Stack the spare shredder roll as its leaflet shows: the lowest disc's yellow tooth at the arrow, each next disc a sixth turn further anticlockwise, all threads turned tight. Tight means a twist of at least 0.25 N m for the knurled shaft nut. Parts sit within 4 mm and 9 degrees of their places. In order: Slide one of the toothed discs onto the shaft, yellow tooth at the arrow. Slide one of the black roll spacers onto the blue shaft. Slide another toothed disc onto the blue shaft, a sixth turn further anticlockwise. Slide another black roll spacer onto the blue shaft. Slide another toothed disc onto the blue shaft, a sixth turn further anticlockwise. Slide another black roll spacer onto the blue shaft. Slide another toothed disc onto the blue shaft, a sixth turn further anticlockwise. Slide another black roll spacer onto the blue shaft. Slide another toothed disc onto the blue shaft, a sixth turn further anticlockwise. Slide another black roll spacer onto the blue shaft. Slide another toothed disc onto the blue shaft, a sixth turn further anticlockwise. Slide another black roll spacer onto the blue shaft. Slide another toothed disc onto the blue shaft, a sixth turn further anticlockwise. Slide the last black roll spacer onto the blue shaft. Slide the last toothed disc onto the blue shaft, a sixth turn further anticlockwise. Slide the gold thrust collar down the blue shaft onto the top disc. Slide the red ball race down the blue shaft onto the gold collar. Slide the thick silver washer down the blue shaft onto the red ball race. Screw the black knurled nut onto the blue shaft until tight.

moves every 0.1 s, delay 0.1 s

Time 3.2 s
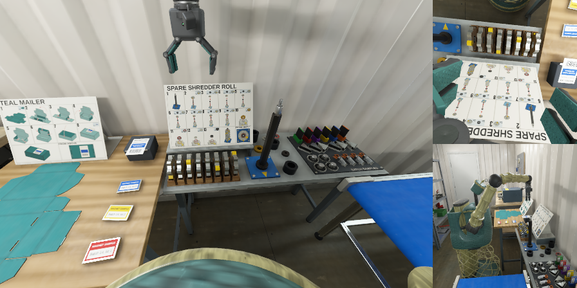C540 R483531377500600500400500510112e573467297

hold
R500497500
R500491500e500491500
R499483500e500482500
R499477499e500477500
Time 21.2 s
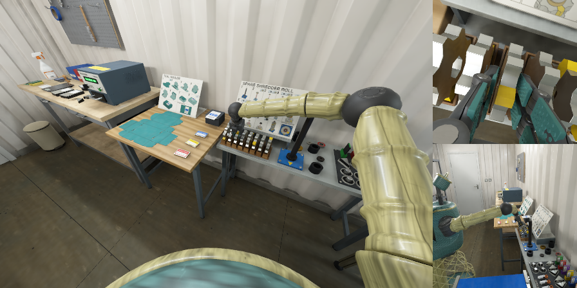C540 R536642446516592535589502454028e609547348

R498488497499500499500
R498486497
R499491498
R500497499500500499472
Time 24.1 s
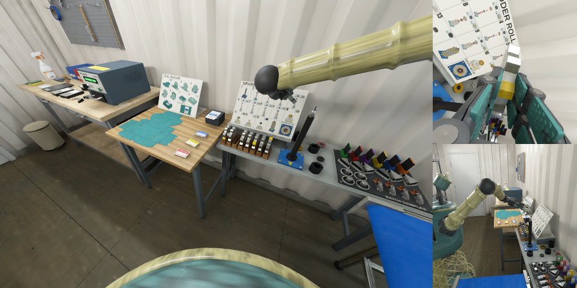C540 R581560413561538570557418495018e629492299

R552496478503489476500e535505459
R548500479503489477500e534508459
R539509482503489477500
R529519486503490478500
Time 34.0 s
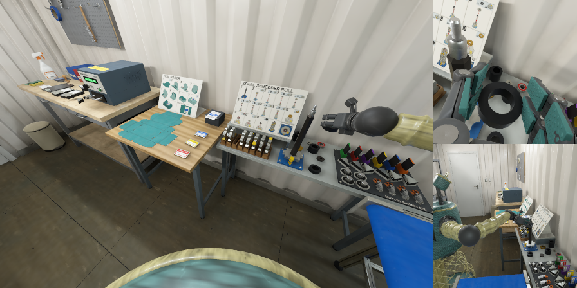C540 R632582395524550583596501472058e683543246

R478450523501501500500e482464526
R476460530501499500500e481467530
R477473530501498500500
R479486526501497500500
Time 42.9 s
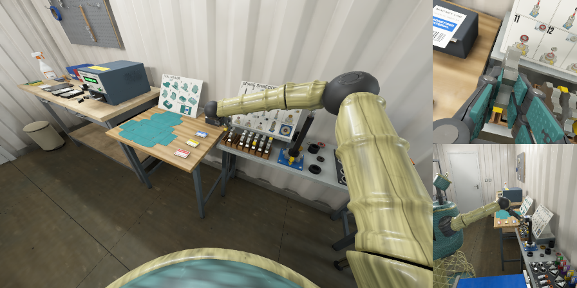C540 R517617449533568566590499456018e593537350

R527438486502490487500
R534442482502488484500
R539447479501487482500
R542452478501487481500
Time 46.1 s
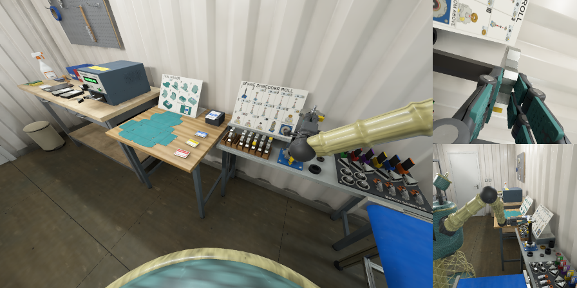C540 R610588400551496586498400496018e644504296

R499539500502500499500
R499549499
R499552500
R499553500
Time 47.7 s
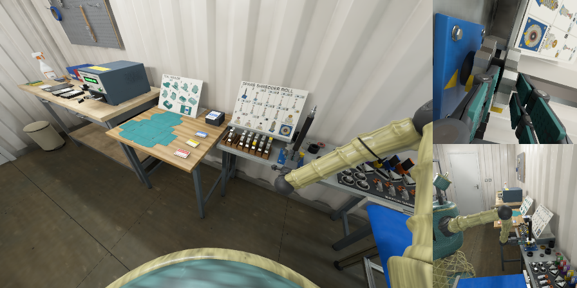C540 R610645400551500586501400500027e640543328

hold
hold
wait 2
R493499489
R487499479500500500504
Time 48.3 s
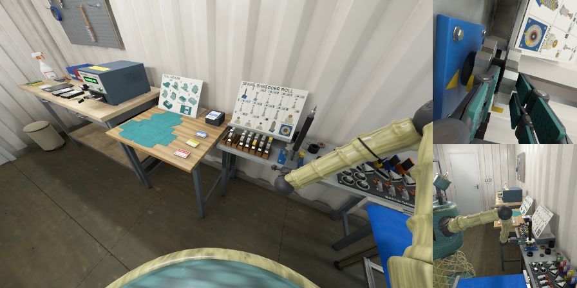C540 R609645400551500586501400500026e640543328

R487496476500500503500
R491492480500499508511
R500486487499498515500
R508482495499498521512
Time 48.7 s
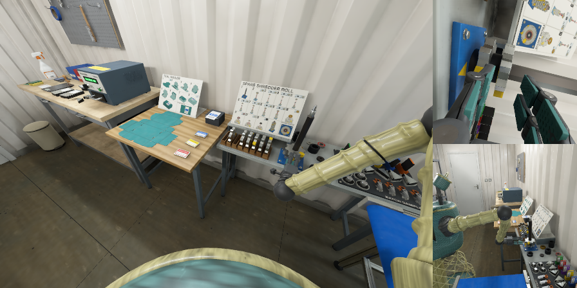C540 R605643390550505586510400501040e642543325

R514478500499497525500
R516477503499497527512
R517477503499497528500
R518480503499497528510
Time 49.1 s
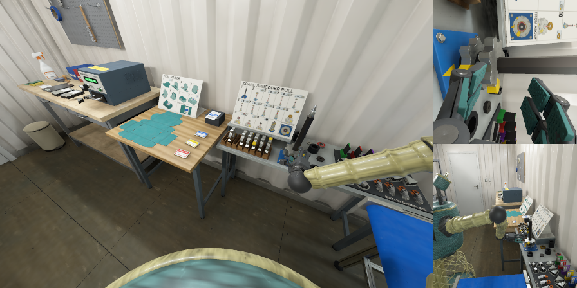C540 R611634391542524588545411503062e660536303

R520483502499497528500
R523488502499497528507
R527496501499498528500
R531505500499499529500
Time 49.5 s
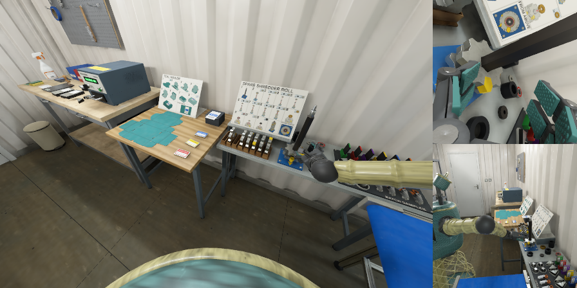C540 R620628392525540588577437507078e676540273

R536517497499500528500
R540527496499501527500
R538535496499501527500
R531538497499502526500
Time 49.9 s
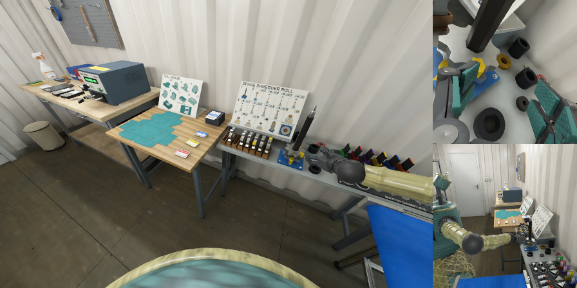C540 R635636391508549587596473507078e686558248

R520534497499502521500
R509526498500501514500
R502514499500500507500
R500505500
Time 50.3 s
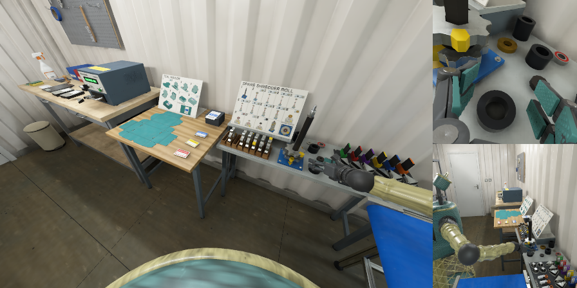C540 R643650390495550587600500505078e688570240

hold
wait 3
R499499500
R498498501
hold
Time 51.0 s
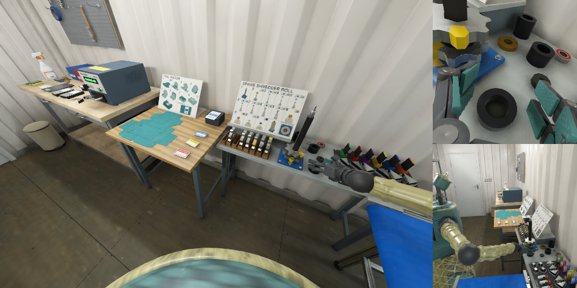C540 R643650390495550586600501505078e688571240

hold
hold
R500505499
R500510499
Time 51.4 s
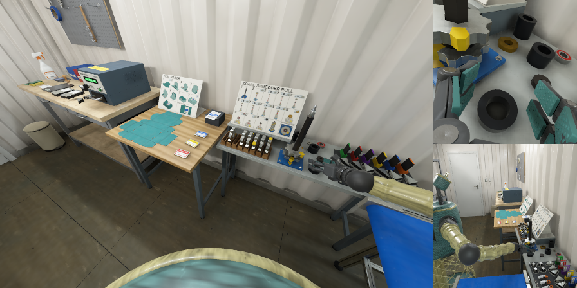C540 R643650391495550586600501505078e688570240

R499512500
R499511500
R499507500
R500503499500501500460
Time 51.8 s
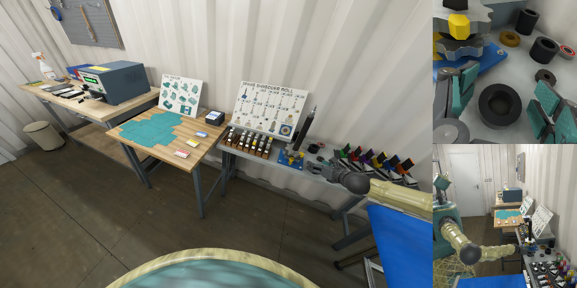C540 R642654391495550586600501505078e688571242

R500500500500500500460
R500500500500500500460
R499500500500500500460
R499500500500500500490
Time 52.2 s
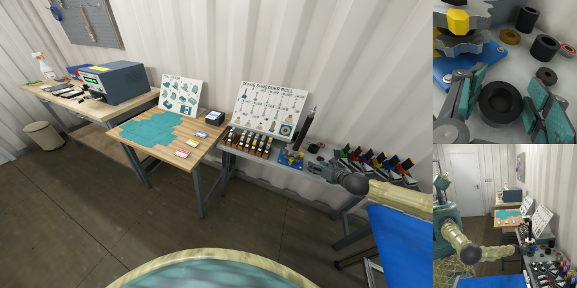C540 R643655390495550586600501505059e688571243

R499500500500500500490
R499500500500500500490
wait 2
R499488500
R499473500500501500500
R497455501500504500500e501501483
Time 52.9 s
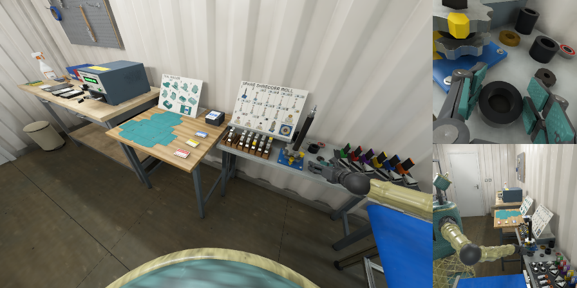C540 R643653390495550586600501505059e688571242

R493443501500507500500
R489437501500511500500
R487434502501515499500
R486433502501518499500
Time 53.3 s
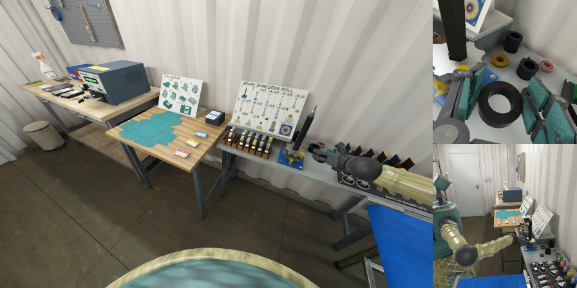C540 R640629390506550586600501492059e688570236

R485434502500518500500
R484434502500518500500
R484433503500518499500
R485433503500518499500
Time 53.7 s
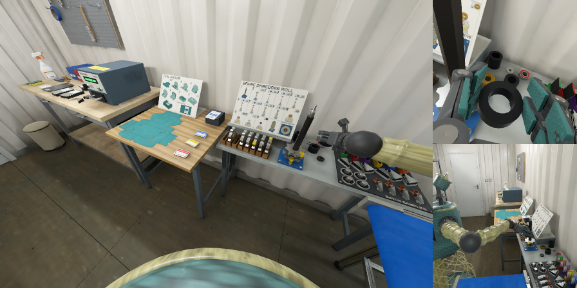C540 R634601391528550582594501467059e686554245

R484433503500518500500
R483434506501517500500
R482437512501516499500
R480444526500510499500
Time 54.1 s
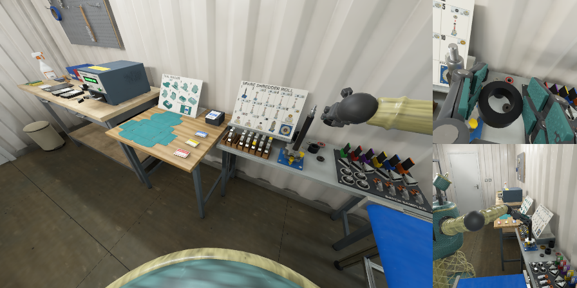C540 R628574393548550572583501444059e677529257

R478453538500504499500
R480469540
R483486535501498500500
R489503523
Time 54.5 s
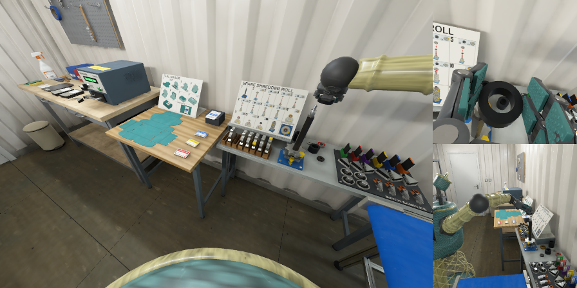C540 R620558407553551568579500439059e662510272

R495515511501497500500
R498512504
R499505501
hold
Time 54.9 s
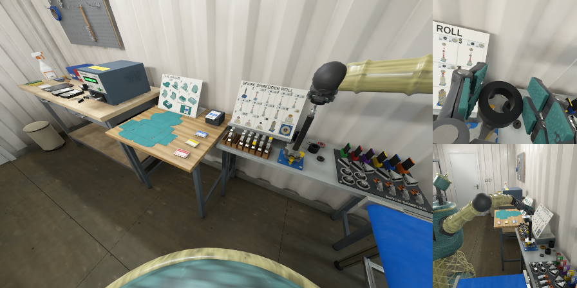C540 R617562412550550570581501442059e659510277

hold
hold
hold
R500499499
hold
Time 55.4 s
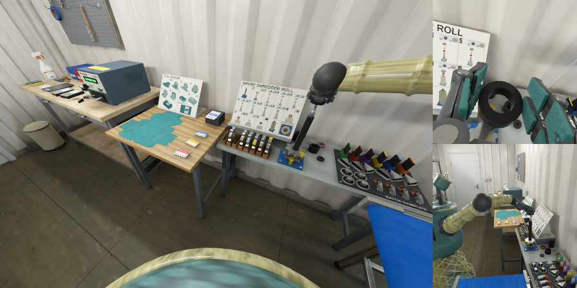C540 R617562412550550570581501442059e660510277

hold
hold
R499509499
R499521498
R499530499
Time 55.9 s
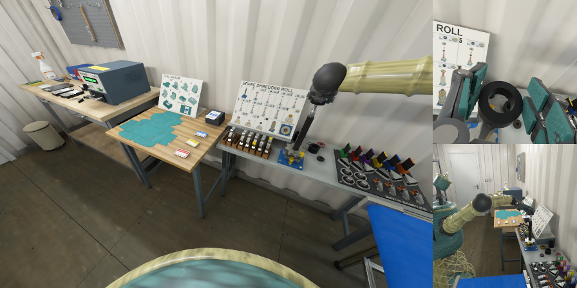C540 R617564412550550570581501442059e660511278

R499533500
R499530499
R499526499
R499527499
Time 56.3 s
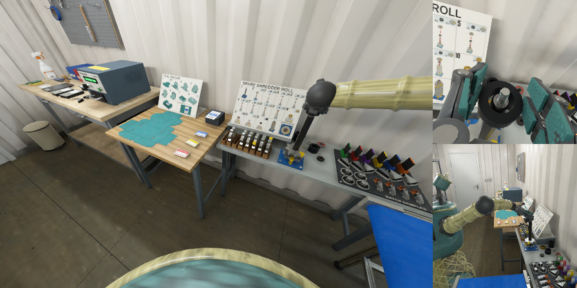C540 R617577412550550570581501441059e661515281

R499531499
R499540500
R499547500
R499551499
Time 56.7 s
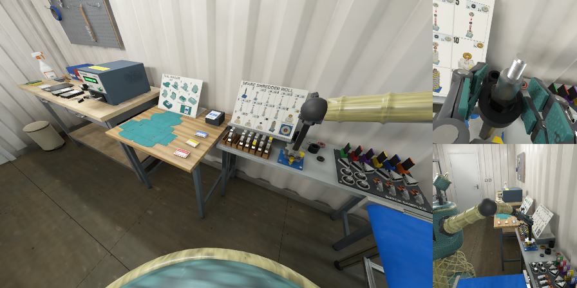C540 R617591412550550570581501441059e662520286

R499551499
R499550499
R499549499
R499545499
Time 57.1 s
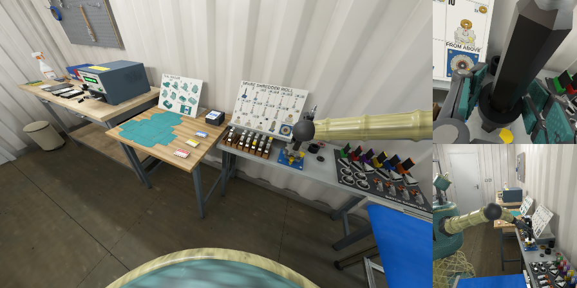C540 R617614412550550570581501441059e661529294

R499540499
R499529499499500501500
R499518499
R499508499
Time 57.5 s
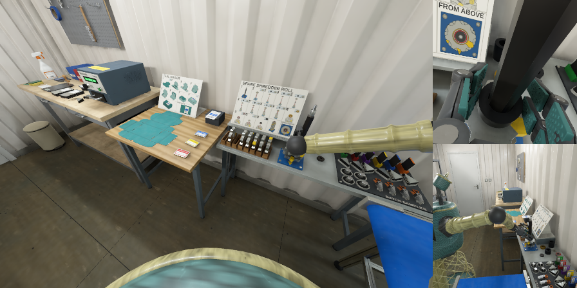C540 R617632412550551570581501441059e660536301

R499503499500500500516
hold
hold
hold
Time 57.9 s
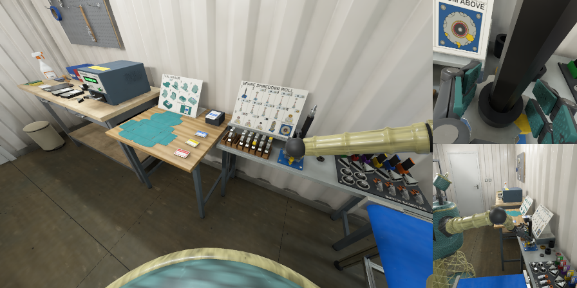C540 R617634412550551570581501441075e660538302

R494494492
R486489485500500500494
R475487481500499500500
R463489482499499500481
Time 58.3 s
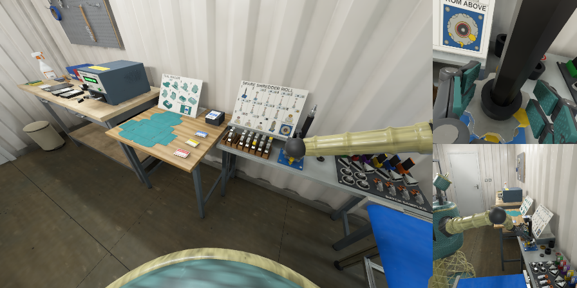C540 R614632409550551570581501441073e661536301

R452494488498498501500
R444500495498498501483
R442504499498498501500
R441505502497497501489
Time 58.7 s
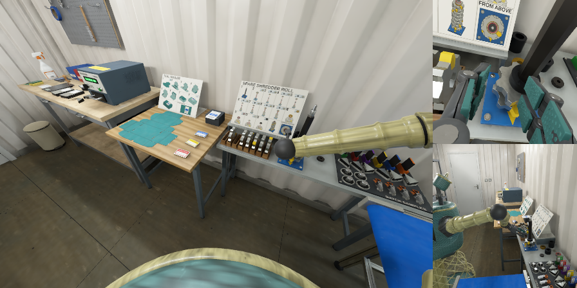C540 R596629403547553571583501444043e653533309

R442503507498496501500
R443504513498496502496
R445504521498497502500
R448505528497497501500
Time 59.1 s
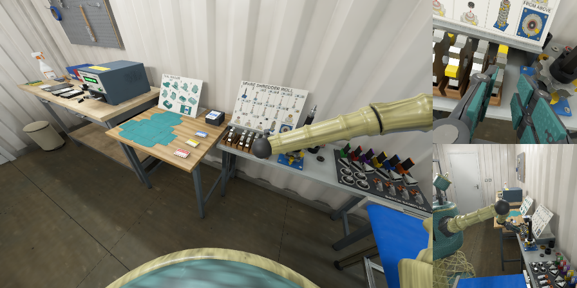C540 R571631405543556571585501448029e637532325

R451504533498497501500
R454504536498497502500
R459503535498496502500
R466503531
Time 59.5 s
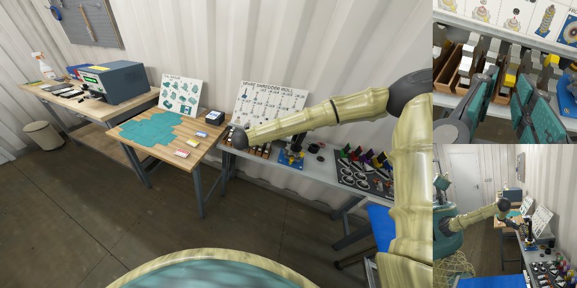C540 R549633419540559570587500451029e619534338

R480505524499498501500
R493508518499498501500
R500505510
R502502503
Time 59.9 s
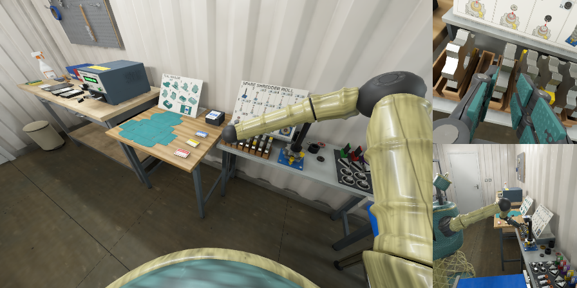C540 R539636430537561570588500453029e610537344

hold
hold
R502503504
R505507509
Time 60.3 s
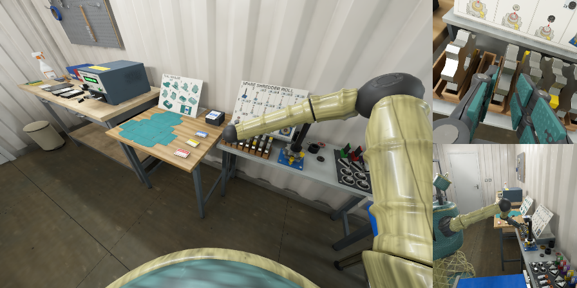C540 R540636430536561570589501454029e611538344

R506510511
R506509510
R503505506
R501501503501500500471
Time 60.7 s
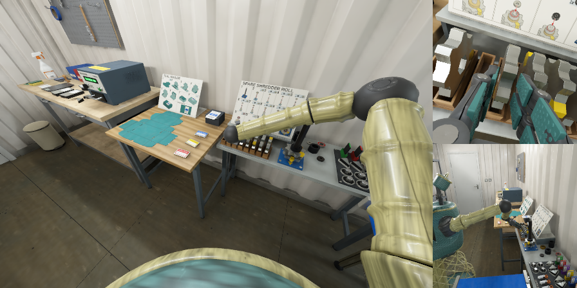C540 R542640435536561570589501454029e611541345

R500500501
hold
hold
hold
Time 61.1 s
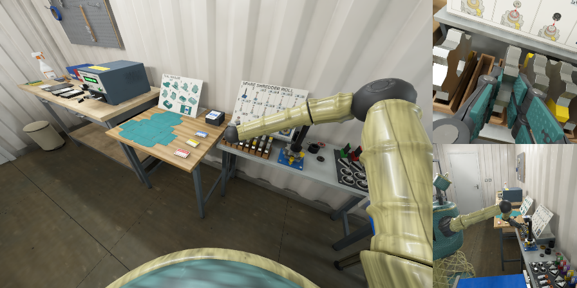C540 R542640436536561571589501454018e611541345

hold
R500489500
R500476500
R501455500501500499500e503471488
R501439497502499498500
R505433495501499495500
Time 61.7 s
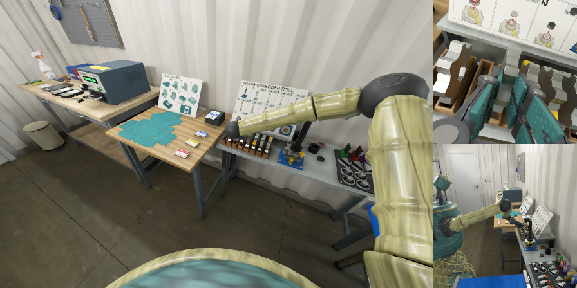C540 R542632435535563570589501454018e612535342

R510434494500498491500
R516436491500497487500
R521438487499496483500
R528441483498495480500
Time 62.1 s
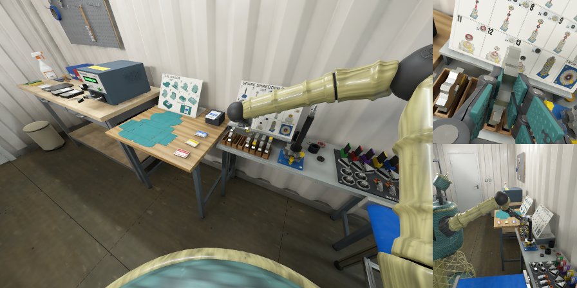C540 R547606433540560569590490457018e614519333

R533446481497495477500
R536449479497494474500
R537451478497494473500
R539454477496494473500
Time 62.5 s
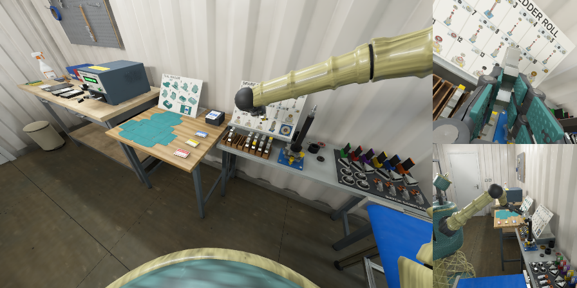C540 R560584425551549570585460466018e617502320

R541457477496494473500
R543463477496494473500
R544468476496494474500
R546472475496494474500
